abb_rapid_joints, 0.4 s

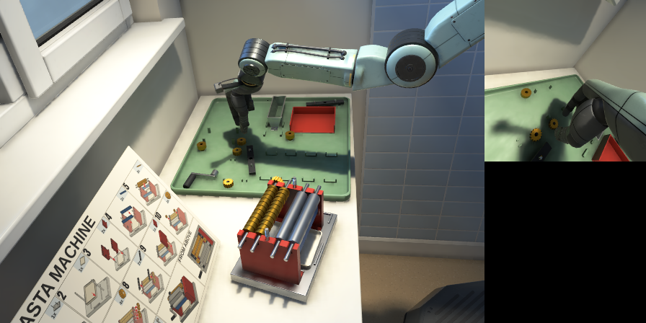R joints -36 41 54 -26 -72 54, 709 374 78, -4 3 -100, 97 -25 -5, 15, tips 20 32 149, 20 80 150, 8 52 89, -13 48 79. Torso joints 689. Base. Camera -211 913 720, 70 -40 -59, -56 -82 -11
MoveAbsJ [-36.3,40.9,53.9,-26.5,-72.3,54.0], vmax, fine, tool0;
g_MoveTo 15.2;
Set_thumb [19.9,32.1,149.0];
Set_index [20.2,80.2,150.1];
Set_middle [8.3,52.5,89.5];
Set_ring [-13.4,48.4,79.3];
Set_torso [689.0];
Set_base [0.0,0.0,0.0];

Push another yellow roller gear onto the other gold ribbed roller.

MoveAbsJ [-36.7,41.7,49.9,-29.8,-68.8,55.7], vmax, fine, tool0;
g_MoveTo 14.9;
Set_thumb [19.8,31.4,148.9];
Set_index [20.1,79.7,150.2];
Set_middle [8.2,52.5,89.7];
Set_ring [-13.4,48.4,79.4];
